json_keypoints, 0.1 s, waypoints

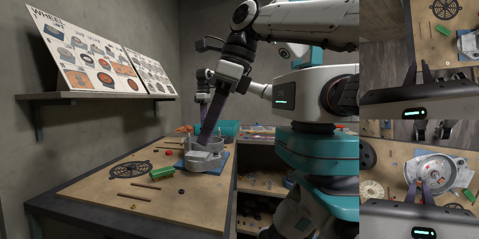R 448 -166 1018, 1 -1 -100, 20 98 -1, 17. L 428 320 1063, 37 -5 -93, -13 -99 0, 17. Base. Camera 413 709 1153, 18 -98 -11, -98 -18 -3
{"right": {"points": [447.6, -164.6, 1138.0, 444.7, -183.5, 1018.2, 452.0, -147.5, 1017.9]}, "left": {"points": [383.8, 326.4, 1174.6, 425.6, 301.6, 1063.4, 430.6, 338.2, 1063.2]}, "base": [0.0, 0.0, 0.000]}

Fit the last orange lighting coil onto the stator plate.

{"right": {"points": [434.1, -93.1, 1139.8, 436.0, -103.3, 1019.9, 432.8, -83.5, 1019.8]}, "left": {"points": [384.0, 326.5, 1174.7, 425.4, 301.6, 1063.3, 430.5, 338.2, 1063.1]}}
